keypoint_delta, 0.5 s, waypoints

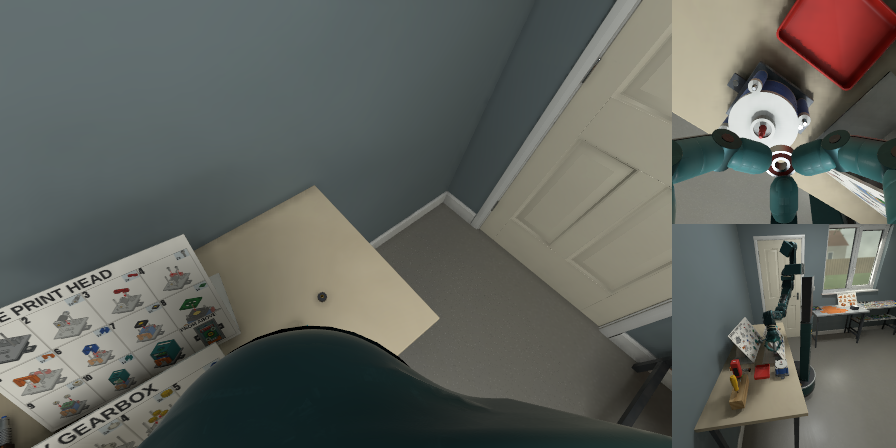R -597 600 -223, 0 100 -3, 73 2 68, 16, tips 0 -18 136, 13 7 136, -14 8 137. Base. Camera 785, 0 82 57, 100 0 0

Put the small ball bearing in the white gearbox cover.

R518557463510500513486499495t500503499i498496497m503496498 B500500500
